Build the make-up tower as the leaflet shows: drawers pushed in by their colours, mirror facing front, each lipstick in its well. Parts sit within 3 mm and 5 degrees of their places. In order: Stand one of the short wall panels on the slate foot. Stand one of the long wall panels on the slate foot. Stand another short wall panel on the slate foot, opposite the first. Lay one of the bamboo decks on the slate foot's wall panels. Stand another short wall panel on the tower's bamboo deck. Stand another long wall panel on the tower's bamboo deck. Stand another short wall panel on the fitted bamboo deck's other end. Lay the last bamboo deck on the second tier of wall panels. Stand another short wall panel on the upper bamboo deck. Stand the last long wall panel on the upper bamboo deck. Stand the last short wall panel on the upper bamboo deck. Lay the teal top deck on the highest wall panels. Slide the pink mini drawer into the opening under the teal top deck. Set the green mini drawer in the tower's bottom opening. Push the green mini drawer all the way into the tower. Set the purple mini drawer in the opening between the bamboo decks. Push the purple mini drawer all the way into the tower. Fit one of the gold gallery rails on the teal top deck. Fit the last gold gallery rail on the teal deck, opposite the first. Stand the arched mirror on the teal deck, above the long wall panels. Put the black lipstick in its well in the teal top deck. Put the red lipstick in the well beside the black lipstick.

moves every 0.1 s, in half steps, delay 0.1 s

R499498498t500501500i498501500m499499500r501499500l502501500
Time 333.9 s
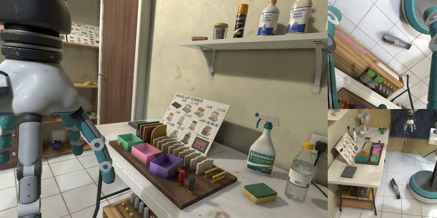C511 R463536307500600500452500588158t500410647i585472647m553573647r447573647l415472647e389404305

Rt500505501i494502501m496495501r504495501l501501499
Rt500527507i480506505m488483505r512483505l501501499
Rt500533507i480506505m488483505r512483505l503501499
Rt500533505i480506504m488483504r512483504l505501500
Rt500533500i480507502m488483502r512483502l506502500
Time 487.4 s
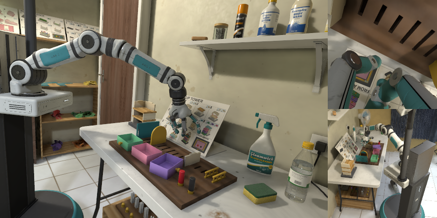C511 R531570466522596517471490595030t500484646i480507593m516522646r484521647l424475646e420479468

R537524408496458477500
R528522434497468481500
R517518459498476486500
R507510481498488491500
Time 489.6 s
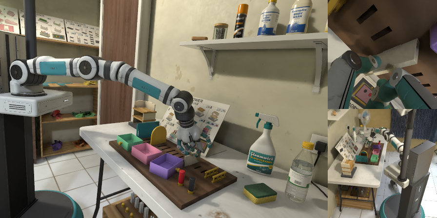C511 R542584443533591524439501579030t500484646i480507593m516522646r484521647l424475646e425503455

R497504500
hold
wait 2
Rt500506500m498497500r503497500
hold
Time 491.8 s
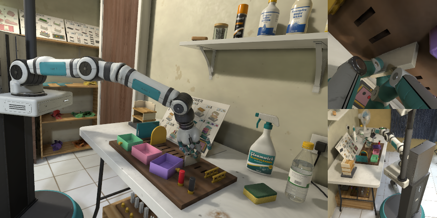C511 R542585443533591524439501579008t500489648i480507593m507510647r493510648l424475646e425504455

R497486500
R497470503
R493460516501498502500
R487460537501496504500
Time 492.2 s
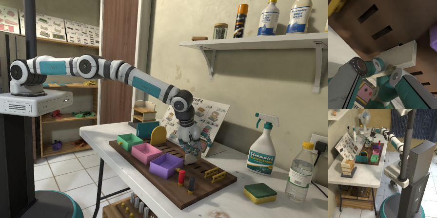C511 R542581444533591525439501579008t500490648i480507593m507510648r493510648l424475646e425502455

R477458565501496507500
R466456590502498509500
R454454606502498509500
R446454609501498510500
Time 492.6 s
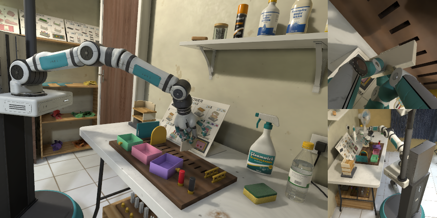C511 R537574457528592526437497578008t500490648i480507593m507510648r493510648l424475646e423489461

R442452611501500510500
R438452612501500507500
R434454610500500506500
R431454607
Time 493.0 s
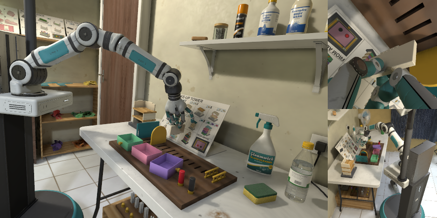C511 R523563484523594526437493578008t500490648i480507593m507510648r493510648l424475646e415469473

R433456606
R430456605501498502500
R428458604500498500500
R427460605502498499500
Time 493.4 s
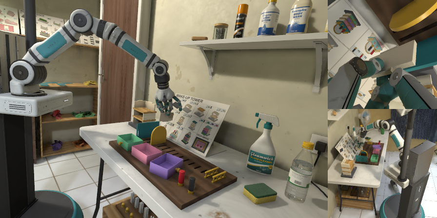C511 R510555505522594526437493578008t500490648i480507593m507510648r493510648l424475646e404454483

R428464607502498496500
R429468608502498496500
R431476610503500495500
R438484612505500496500
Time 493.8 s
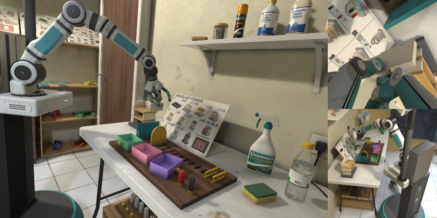C511 R493547531525593527436495577008t500490648i480507593m507510648r493510648l424475646e390444491

R452498604505500496500
R468512591505502496500
R484522567
R495526544503502500500
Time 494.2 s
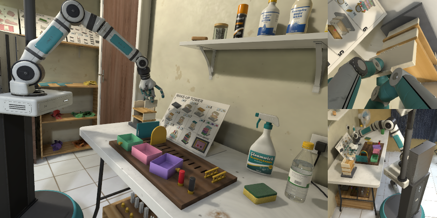C511 R484548553528592529437495578008t500490648i480507593m507510649r493510648l424475646e384442498

R501516520
hold
hold
R497498497502500499500
